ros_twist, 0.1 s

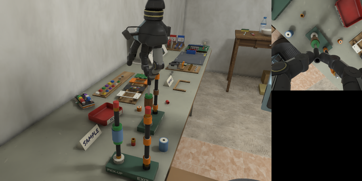R 523 254 248, 6 -2 -100, 86 -51 6, 8, tips 0 -16 176, 30 107 170, 0 15 178, -30 109 169. Camera 180 830 499, 51 -74 -43, -82 -57 0

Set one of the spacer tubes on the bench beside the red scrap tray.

twist: {linear: {x: 0.010, y: -0.005, z: 0.129}, angular: {x: 0.02, y: 0.03, z: -0.04}}
gripper: {position: 0.000}
thumb: {thumb_x: 0.000, thumb_y: 0.000, thumb_z: 0.000}
index: {index_x: 0.000, index_y: -0.024, index_z: 0.009}
middle: {middle_x: 0.000, middle_y: 0.000, middle_z: 0.000}
ring: {ring_x: 0.000, ring_y: -0.025, ring_z: 0.016}
